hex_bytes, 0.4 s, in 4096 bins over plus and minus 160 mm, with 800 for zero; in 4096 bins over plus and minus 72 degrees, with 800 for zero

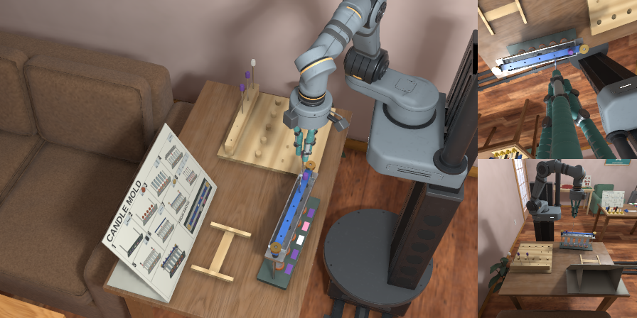R 162 1146 936, 0 100 -3, -12 3 99, 14. Base. Camera 1498, -1 78 62, 100 1 0

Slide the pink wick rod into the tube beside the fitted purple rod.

7FF802858800800800F08800800800
